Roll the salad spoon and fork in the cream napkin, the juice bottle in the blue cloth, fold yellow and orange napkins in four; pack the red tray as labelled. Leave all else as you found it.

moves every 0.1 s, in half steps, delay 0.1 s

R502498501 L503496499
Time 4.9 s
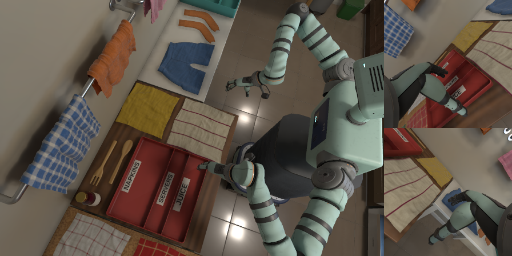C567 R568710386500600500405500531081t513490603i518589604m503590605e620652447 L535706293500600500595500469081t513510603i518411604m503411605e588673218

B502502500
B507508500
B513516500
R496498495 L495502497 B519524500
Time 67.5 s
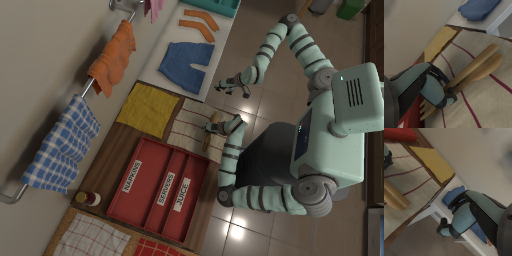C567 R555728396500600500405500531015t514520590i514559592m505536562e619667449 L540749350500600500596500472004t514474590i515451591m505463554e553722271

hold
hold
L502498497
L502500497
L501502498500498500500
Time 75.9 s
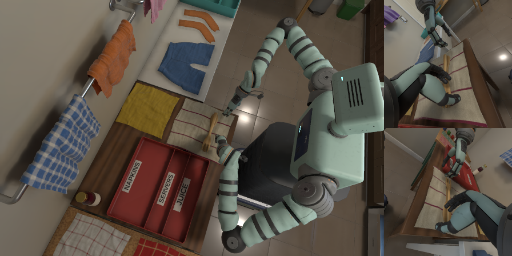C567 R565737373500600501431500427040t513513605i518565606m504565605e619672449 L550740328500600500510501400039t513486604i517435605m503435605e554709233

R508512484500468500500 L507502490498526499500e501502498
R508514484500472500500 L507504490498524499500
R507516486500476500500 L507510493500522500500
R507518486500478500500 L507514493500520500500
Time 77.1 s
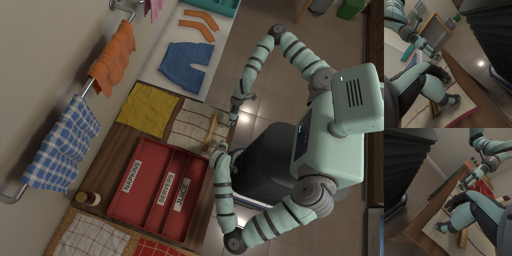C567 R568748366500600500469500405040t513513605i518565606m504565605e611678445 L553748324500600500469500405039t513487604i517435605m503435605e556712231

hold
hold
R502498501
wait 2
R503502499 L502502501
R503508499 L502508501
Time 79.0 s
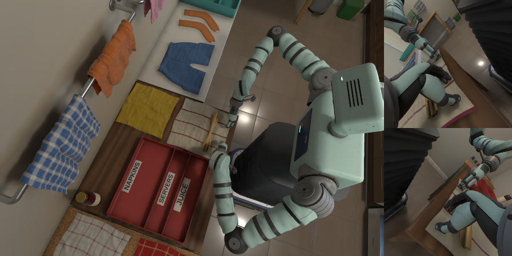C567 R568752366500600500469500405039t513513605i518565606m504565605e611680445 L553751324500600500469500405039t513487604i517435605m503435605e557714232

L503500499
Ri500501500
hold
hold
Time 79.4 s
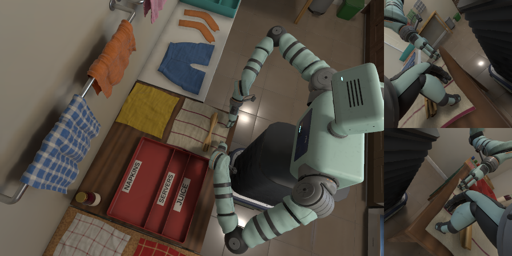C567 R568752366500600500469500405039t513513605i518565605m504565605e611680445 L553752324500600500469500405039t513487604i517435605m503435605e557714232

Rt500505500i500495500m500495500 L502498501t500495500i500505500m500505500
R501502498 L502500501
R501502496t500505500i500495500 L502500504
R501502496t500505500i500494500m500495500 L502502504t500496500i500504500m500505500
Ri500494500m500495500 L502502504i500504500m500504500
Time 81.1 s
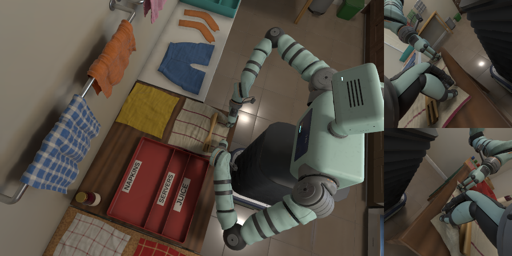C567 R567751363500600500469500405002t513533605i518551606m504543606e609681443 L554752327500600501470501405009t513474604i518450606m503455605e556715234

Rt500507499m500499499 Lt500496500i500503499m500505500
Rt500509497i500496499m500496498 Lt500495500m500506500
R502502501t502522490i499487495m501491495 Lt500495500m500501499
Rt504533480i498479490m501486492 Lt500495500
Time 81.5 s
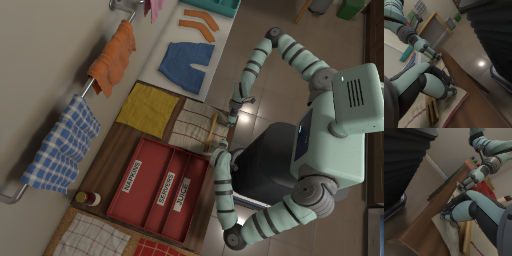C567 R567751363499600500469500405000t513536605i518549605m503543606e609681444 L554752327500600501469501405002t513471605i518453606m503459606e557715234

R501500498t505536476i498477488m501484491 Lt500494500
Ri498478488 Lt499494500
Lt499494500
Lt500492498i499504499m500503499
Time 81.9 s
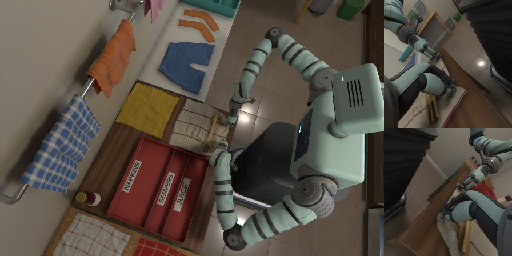C567 R567751363500600500469500405000t514538604i518547605m503542606e608681443 L554752327500600500470500405000t513466605i518453605m503456606e556715234

L500506500t502479490i499513495m501509496
Lt504465481i498523489m501515493
Lt506460475i498526485m502517491
Li497526486m501516491
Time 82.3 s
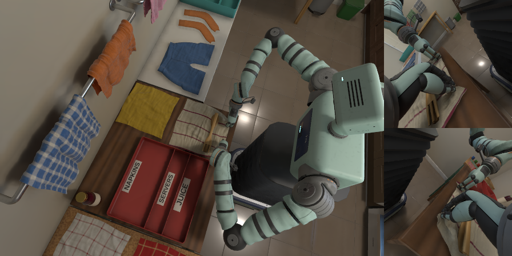C567 R567751363500600500469500405000t514538604i518547605m503542606e608681443 L554752327500600500469500405000t513464605i518455605m504458606e556715234

hold
hold
R502494501498500499500 L498498499498500499500
R499484502498500496500 L497488498
R497476501 L496480499498500496500
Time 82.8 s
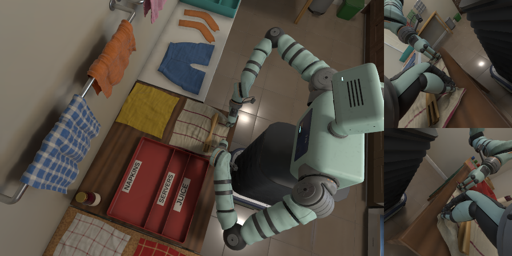C567 R567751363500600500469500405000t514538604i518547605m503542606e609681444 L554751327500600500469500405000t513464605i518455606m503459606e556715235

R497474501498500496500 L496476499
R494478501499500494500 L494478501498500496500
R493480503499500494500 L493480503499500494500
R493484503498500492500 L492484502498500492500
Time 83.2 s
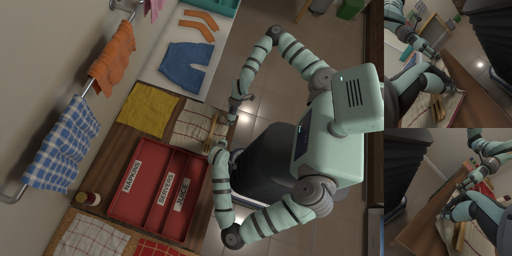C567 R566747364504600499469500405000t514538604i518547605m503542606e608678444 L552747327503600499469500405000t513464605i518455606m503459606e554711235

R491486503496500488500 L492486502496500488500
R488486504495500485500 L488486504494500487500
R485486505495500485500 L487486506494500484500
R484488506495500485500 L485486505494500484500
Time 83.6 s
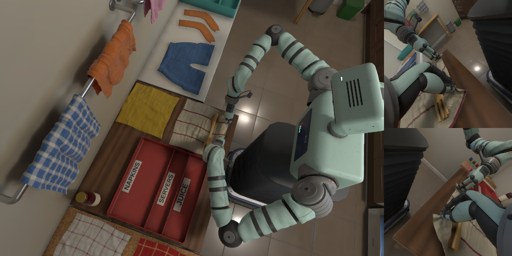C567 R563744365512599496469500405000t514538604i518547605m503542606e607677443 L550744328512599496469500405000t513464605i518455606m503459606e551708238

R484488506494500484500 L485486505495500485500
R481488507494500484500 L482490505494500484500
R480490506497500483500 L481490507494500484500
R478494507497500483500 L481492507495500485500t506461476
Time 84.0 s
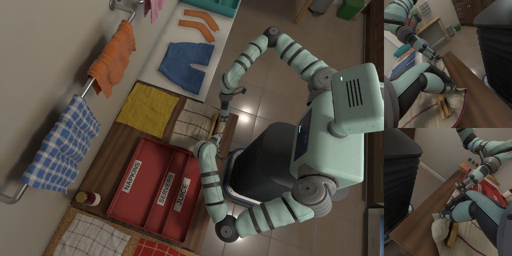C567 R559741366525597492469499405000t514538604i518547605m503542606e604678441 L547742329524597491469499405000t513464605i518455606m503459606e547706242

R476494508494500484500 L480494506495500485500
R482494505495500489500 L485494505496500488500
L494496501
hold
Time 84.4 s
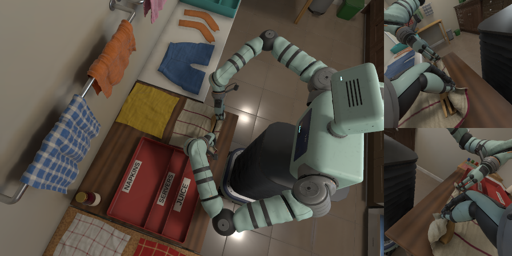C567 R555740367536593488470499405000t514538604i518547605m503542606e600680438 L542741331535593488469500405000t513463605i518455606m503459606e545704247

hold
hold
hold
R492500504498500492500 L493500503497500493500
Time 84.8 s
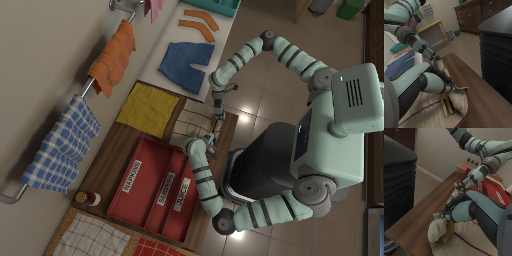C567 R555740367535593488470499405000t514538604i518547605m503542606e600680438 L542741331535593488469500405000t513463605i518455606m503459606e545704247

R484500506495500485500 L484500506495500485500
R480500506495500482500 L480502506495500482500
R481502507495500482500 L481502504494500484500i497526485
R483504508495500485500 L483502503494500484500
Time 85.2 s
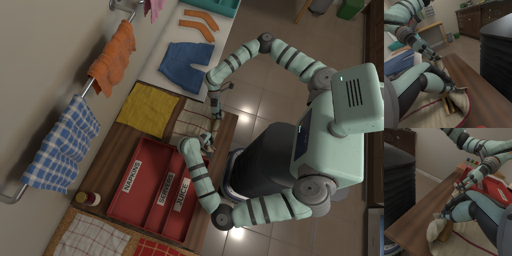C567 R552740368544589486470500405000t514538604i518547605m503542606e597682434 L539741332544589485469500405000t513463605i518455606m503459606e544703252

R484504506495500485500e480524472 L485502505495500485500
R484504506497500483500e479528470 L483504503495500485500
R484504506495500485500e479530470 L482504505494500487500
R485506505496500488500e482536469 L482506505494500487500
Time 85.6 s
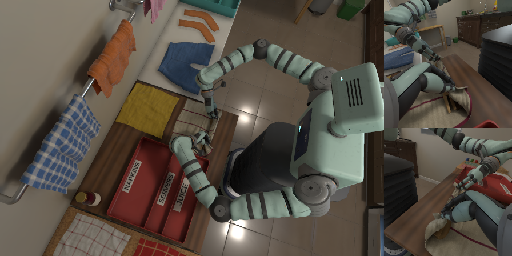C567 R548742370555581482469500405000t514538604i518547605m503542606e593687429 L535742333555582482469500405000t513463605i518455606m503459606e542703259

R485506505496500488500e485544464 L483508503494498487500
R487508506497500486500e484546458 L486508503496498488500
R487512506497500486500e483544453 L486510503496500488500
R487512506496500488500e480538446 L486512503496500488500e506508557
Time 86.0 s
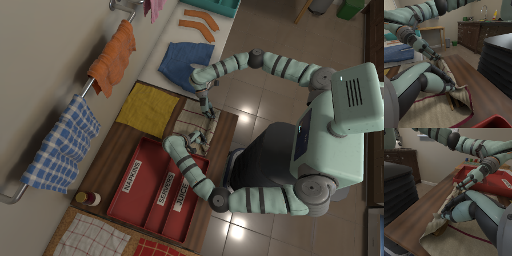C567 R544743371563574479470500405000t513538604i518547605m503542606e590696422 L532744334564574480469500405000t513463605i518455606m503459606e542703266

R489512505496500488500e480530446 L489512502495500489500e509508556
R498508503498500492500e485518464 L496506499497500493500
L501500498498500499500
hold
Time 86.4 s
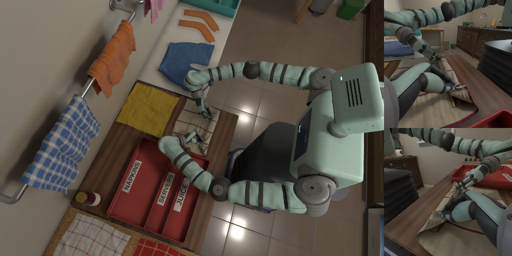C567 R541746372570568477469499405000t513538604i518547605m503542606e587702413 L529747335570568478469500405000t513463605i518455606m503459606e543704275

hold
R503496499 L503496499
hold
hold
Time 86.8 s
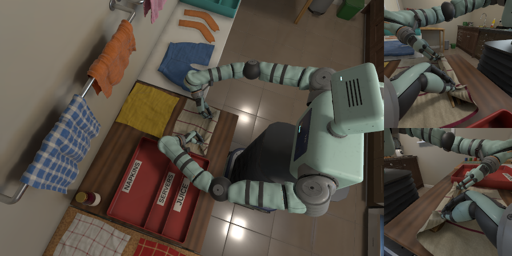C567 R541746372570568477469500405000t513538604i518547605m503542606e587703413 L529747335570568477469500405000t513463605i518455606m503459606e543704276

hold
hold
hold
hold
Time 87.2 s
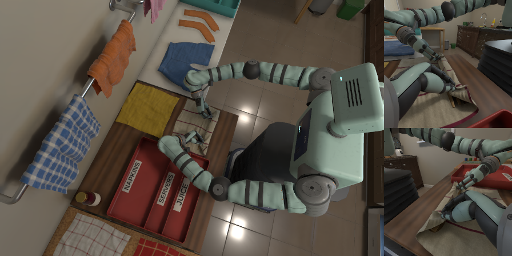C567 R541746372570568477469500405000t513538604i518547605m503542606e587702413 L529747335569568477469500405000t513463605i518455606m503459606e543704276

hold
hold
hold
hold
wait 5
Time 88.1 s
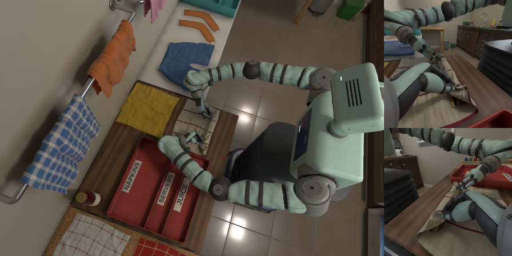C567 R541746372570568477469500405000t513538604i518547605m503542606e587702413 L529747335569568477469500405000t513463605i518455606m503459606e543704275

hold
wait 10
R499500502501500503500 L498498499501500503500
R495502504502500504500 L493500500
R493502503502500504500 L492502502502500504500
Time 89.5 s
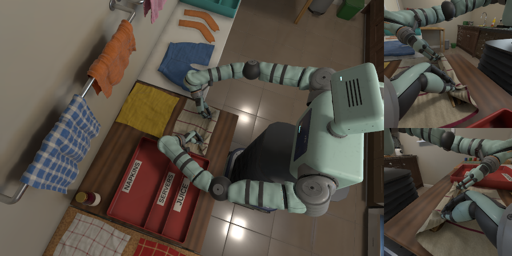C567 R540747373569569478469500405000t513538604i518547605m503542606e586702413 L528747335569569477469500405000t513463605i518455606m503459606e543704276

R492502504502500504500e490504475 L492502502501500506500e507502526
R492502504501500506500e490506472 L491500499501500506500e507502529
R495504504e489502476 L493502500e504498527
R499502502e491498485 L498500499501500503500e501498520
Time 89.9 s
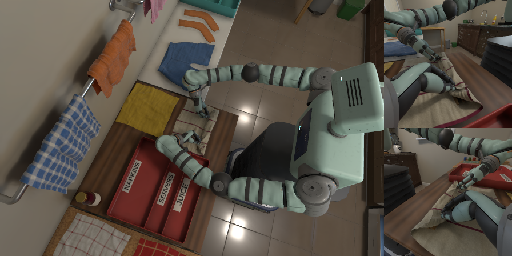C567 R538748373567571478469499405000t513538604i518547605m503542606e585703409 L525748336567571478469500405000t513463605i518455606m503458606e544704280

R503498499502500501500e495498489
Re496498492
hold
hold
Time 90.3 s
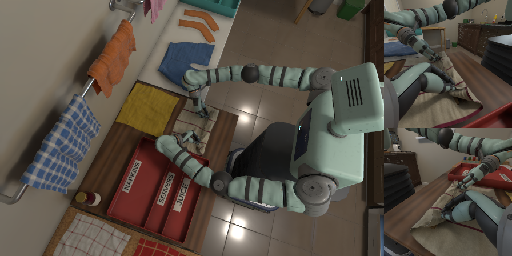C567 R537749374566572478469500405000t513538604i518547605m503542606e585703408 L525749336566572479469500405000t513463605i518455606m503458606e544704281

Rt504528483i499483491m501490493 Lt504469482i498520489m501510493
Rt501506495i499498498m501505498 Lt502492495i499503497m500495499
Rt499482500i500512500m500517499 Lt500515500i500486500m500485500
Rt498476500i501516501m498519499 L504496498t500522500i500482500m500482500
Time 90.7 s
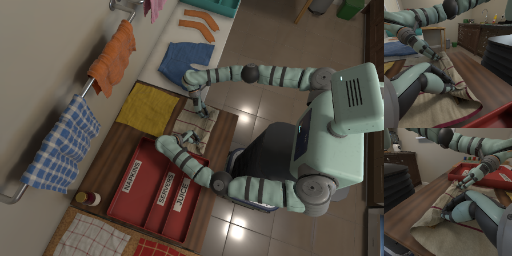C567 R537749374566572478469500405000t514538604i517548604m505544605e585703408 L525749336566572479469500405000t512462604i518453605m504455605e544704281

Rt498474501i501517502m498519500 Lt500526499i499481499m500483499
Rt499486500i500509501m499509500 Lt500514500i500491500
Rt500496500i500502500m500503500 Lt500505500m500495500
Li500501500
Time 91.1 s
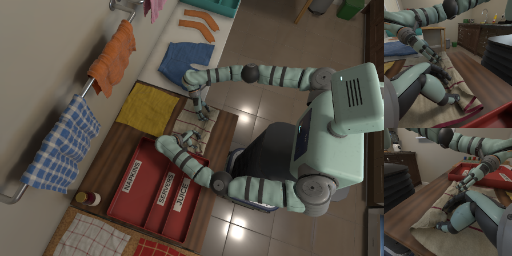C567 R537749374566572479469500405038t512514604i518565606m503564605e585703408 L525749336566572478469500405037t513485604i518435605m504437605e544704281

hold
Li500501500
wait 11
R500492500501500506500 L500492500501500506500
R495488504503500509500 L494490501503500509500
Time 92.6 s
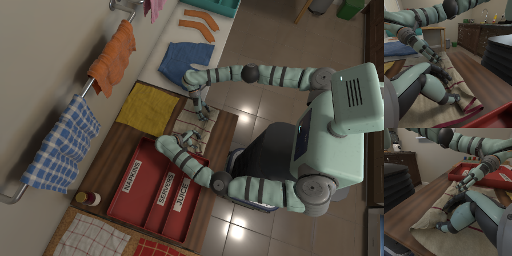C567 R537749374566572479469500405036t513515604i518563605m504564605e585703408 L525749336566572479469500405036t513485605i518437605m504436605e544704281

R494486506504500512500 L491490499504500512500
R491486506504500512500e500502500 L491488499504500512500e501502503
R492484504505502515500 L490486501505498515500
R492484504507504519500 L490484501506498520500
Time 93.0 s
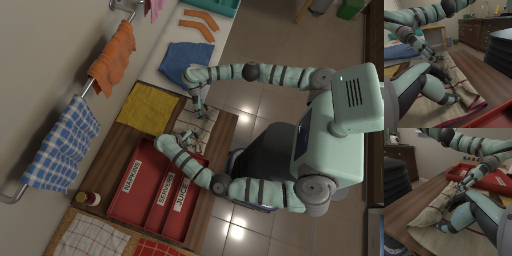C567 R534746375559578481469500405036t513515604i518563605m504564605e585703410 L522747336559579481469500405036t513485605i518437605m504436605e543704279

R491482506509504523500 L491482499505496525500
R492480504511504527500 L490480501506494528500
R492478504511506527500 L490478501506494528500
R491478506511506527500 L490478501507494526500
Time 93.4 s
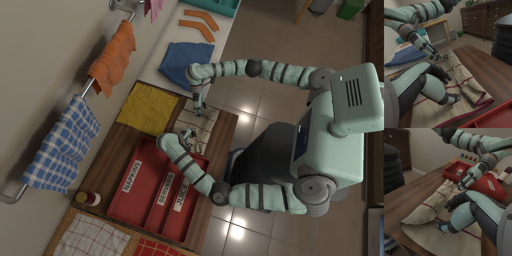C567 R531743377543589486466501406036t513515604i518563605m504564605e589703417 L518744337543589486473498404036t513485605i518437605m504436605e543705271

R490476508511506527500 L489476502507494526500
R491476506509506523500 L490476501507496526500
R495484504506504513500 L494484501503498517500
L498492499
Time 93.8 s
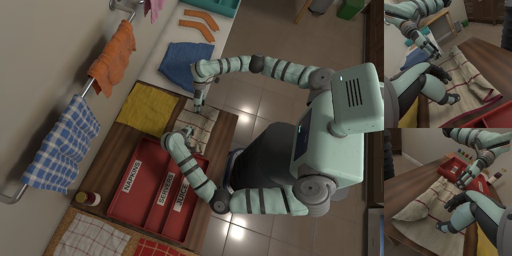C567 R528739378526596491461502408036t513515604i518563605m504564605e594703423 L515740337525596492477497403036t513485605i518437605m504436605e543705264

hold
hold
hold
hold
R498496503502514504500t500504500i500496500m500496500 L496496499499486504500t500498500i500502500m500502500
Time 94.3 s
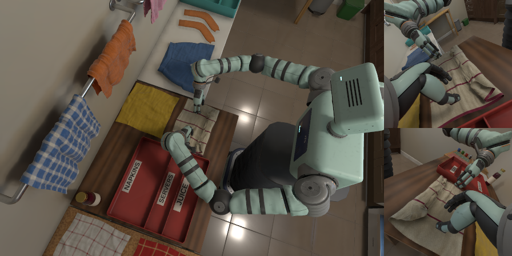C567 R528739378525596492461502408036t513515604i518563605m504564605e594703423 L514740337524597491477497403036t513485605i518437605m504436605e543705264

R492496509506528506500t501510499i500494499m500497500 L488498500500470507500t501489498i500507499m500504499
R492498509507534507500t500502500i500499500m500499500 L486498500499466509500t500497500i500502500m500502500
R492498509507536507500t500506500i500496500m500498500 L486498500498466511500t500493499i500504499m500503499
R492498509506534506500t501516496i499489498m500494499 L486500500499466509500t501484495i499511497m500507498
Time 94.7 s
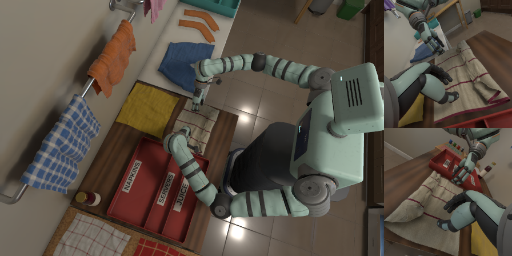C567 R526739380520598491446504416027t513521604i518559605m504561605e597704427 L512740338521598495495496400026t513479604i518441605m504439605e544706260

R491500511506534506500t500502500i500498500m500499500 L486500500499466509500t500498500i500502500m500501500
R490500508507534507500t500495501i500503501m500500501 L487498501499466509500t500505501i500497501m500500501
R490500508507534507500t499490502m500502501 L487500501499466509500
R491500506506534506500 L487500501499466509500
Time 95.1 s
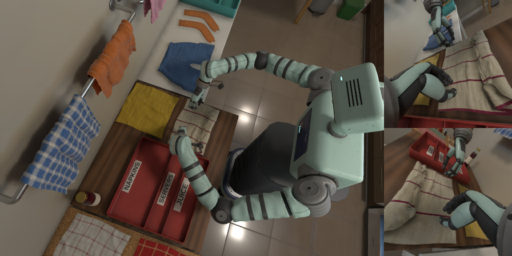C567 R523740382513599492425504434019t513526603i518556605m504559605e601704430 L508740338515599499521495402019t513474603i517444605m504442605e545707256

R491502506507534504500i500501500 L486500503498466511500
R489502505508534506500 L486500503498466511500
R489500505507534507500 L486502503499466509500
R489500505507534507500 L486502503499466509500
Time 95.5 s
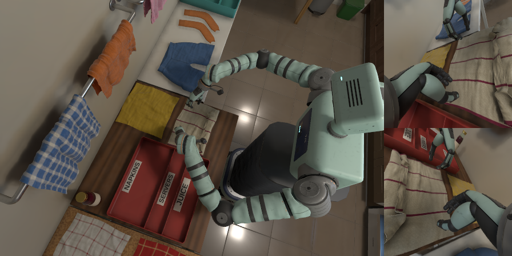C567 R520741384507600494410504456027t513520604i518559606m504559606e602704431 L504741339508600500547496412026t513480604i518441605m504441605e545708254

R489502505507534507500 L488502504499466509500
R489502502506534506500 L489502505497466508500
R491504503506534506500 L488504504497466508500
R489506502505534503500 L486508503498466506500
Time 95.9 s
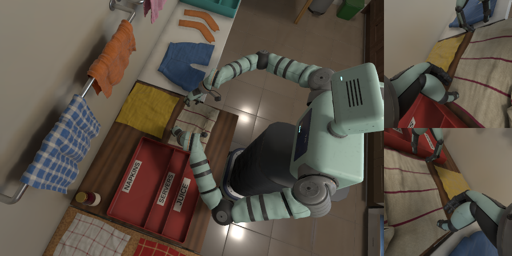C567 R517742385502600498402501482027t513520604i518559606m504559606e602705430 L501742340502600500568499427027t513480604i518441605m504441605e546709256

R489510502502534501500 L488510504499464502500
R489514502500536500500 L487514506500464500500
R489520502500536500500 L488518507500466500500
R489520502500534500500 L487520506499466502500
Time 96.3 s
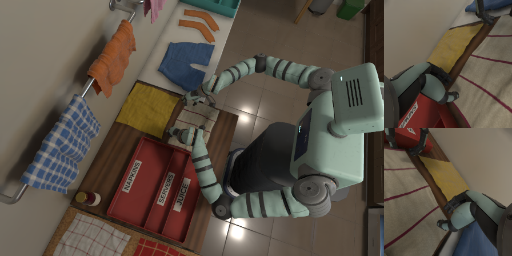C567 R514745386500600500400500509027t513520604i518559606m504559606e599707426 L497745341500600500586500448027t513480604i518441605m504441605e546711261

R490518501500532500500 L489518505501466503500
R494510498502520501500 L496510502501480503500
hold
L503496499500500500500
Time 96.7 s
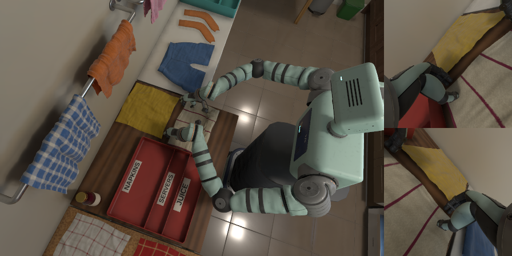C567 R512749386500600500405500530027t513520604i518559606m504559606e596710421 L494750342500600500595500469027t513480604i518441605m504441605e547713266

hold
hold
hold
R502498501 L500498500
hold
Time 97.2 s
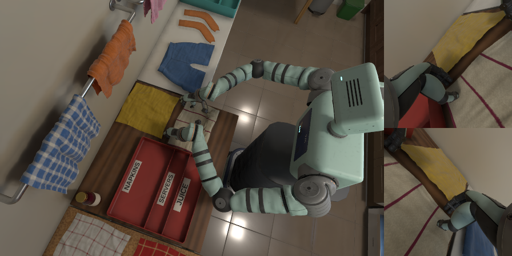C567 R512749386500600500405500530027t513520604i518559606m504559606e596710421 L495750342500600500595500469027t513480604i518441605m504441605e547713266

hold
hold
R500500500 L501498498
R500502500 L501500498
R501502498 L503502499
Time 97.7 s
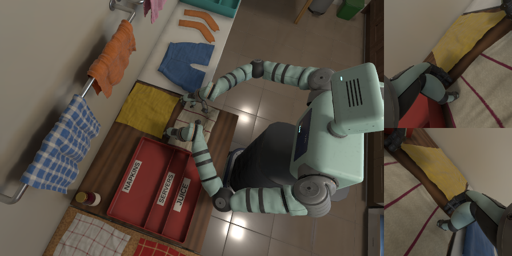C567 R512749386500600500405500530027t513520604i518559606m504559606e596710421 L494750342500600500595500469027t513480604i518441605m504441605e547713266

R501504498 L503502499500498500500
R500504500500502500500 L503500499
R501502498 L503500499
hold
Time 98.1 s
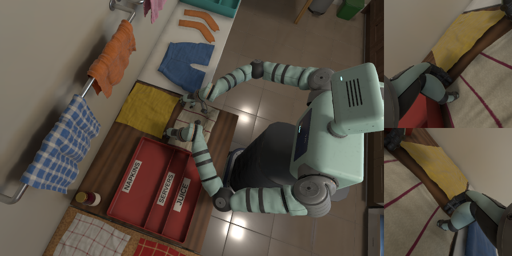C567 R511751387500600500405500531027t513520604i518559606m504559606e596711421 L494751342500600500595500470027t513480604i518441605m504441605e547714267

hold
hold
R502498501 L503498499
R502500501 L503500499
hold
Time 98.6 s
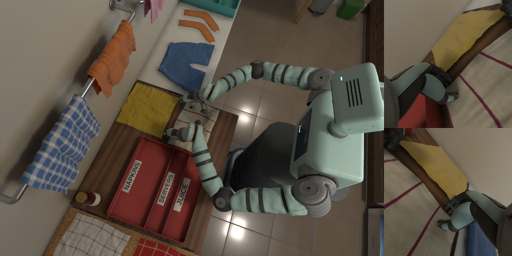C567 R511751386500600500405500531027t513520604i518559606m504559606e596711420 L494751342500600500595500470027t513480604i518441605m504441605e547714267

R501500498 L503500499
hold
Lt500501500
R503502499 L501500498
hold
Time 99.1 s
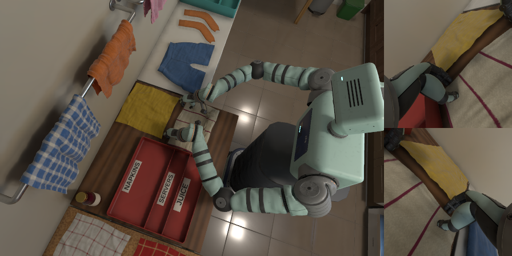C567 R511752386500600500405500531027t512520604i518559605m504559605e596711420 L495752342500600500595500470026t513480604i518441605m504441605e548714267

hold
Rt501499500 Lt500502501
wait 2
Rt500504501i500494500m500495500 L503502499t500496500i500505500m500505500
R506502499t500504500 L506502499t500495500
R507502497t500505500m500494500 L507500497t500495500i500505500m500505500
R507502497t500505500i500494500m500494500 L507500497t500496500i500505500m500505500
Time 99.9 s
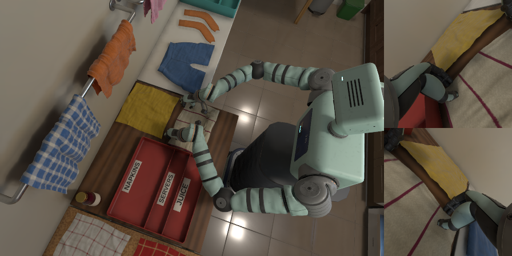C567 R512752386500600500405500531022t512522605i518556606m504556606e597711420 L495752342500600500595500470021t513478605i518444605m504444605e548714266

R507502497i500494500m500494500 L506502499t500496500i500505500m500505500
R508502498t501504500i500493500m500494500 L507502497t500496500i500505500m500505500
R508504498t500505500i500492499m500494500 L507502497t500495500i500505500m500505500
R508502498t500505500i500492499m500494500 L507502497t500495500i500505500m500505500
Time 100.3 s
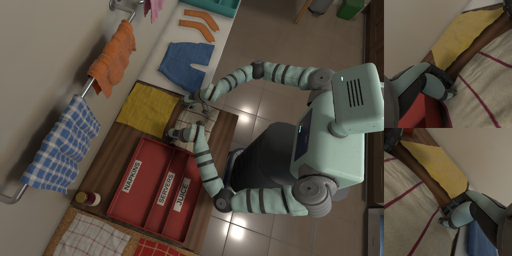C567 R513752386500600500405500531010t513527605i518551606m504549606e597712421 L496752342500600500595500470010t513473605i518450605m504450605e548715266

Rt500505500i500492499m500494499 L505504496t500495500i500506500m500505500
Rt500505500i500494499m500494499 Lt500495500i500506500m500506500
R503502499t500505500i500495499m500494500 Lt500495500i500506499m500506500
Rt500506500i500495499 Lt500494499i500506498m500506499
